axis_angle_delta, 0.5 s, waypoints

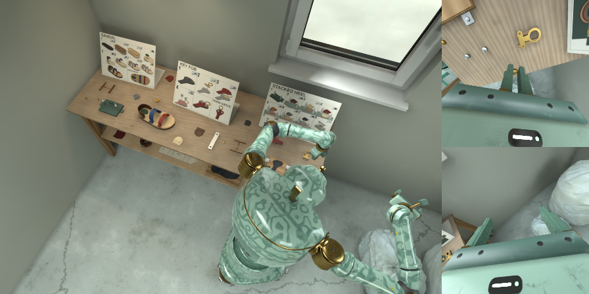R 566 -305 327, 82 0 -58, 1 -100 0, 99. L 522 150 94, -1 0 -100, 100 -2 -1, 11. Base. Camera -353 -140 1589, 28 39 -88, 81 -59 -1

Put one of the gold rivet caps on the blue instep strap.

right position: -0.2 0.2 0.0; rotation: -0.92 -0.38 -0.07 0.2
left position: -0.1 0.2 0.0; rotation: 0.42 -0.34 0.84 0.8; gripper: 0.0
base: -3.6 4.5 4.4
